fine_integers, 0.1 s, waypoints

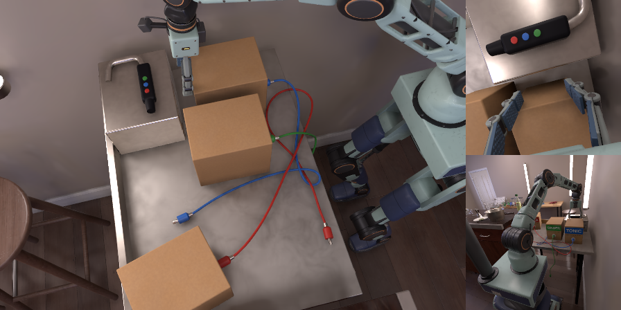R 638 -243 1021, 12 0 -99, -3 -100 0, 85. Base. Camera 638 401 1853, -7 -42 -90, -97 25 -4
63791,-24343,102053,31334,-482,1879,8536,0,0,0

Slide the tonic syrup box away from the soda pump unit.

59593,-24448,101949,31353,-221,1664,8545,-72,33,-5
